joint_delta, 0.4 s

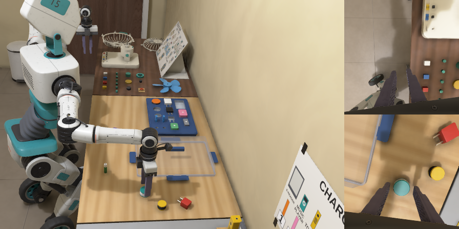R joints 80 115 -81 83 -86 90 -13, 182 -706 39, 0 0 -100, -33 -94 0, 60. L joints 137 71 -120 103 -73 102 102, 400 400 162, 1 0 -100, 95 -31 0, 26. Torso joints 209. Base. Camera -403 -1572 1091, 52 66 -55, 82 -56 10

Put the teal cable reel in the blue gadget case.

R499500483502503481501472 B500500500
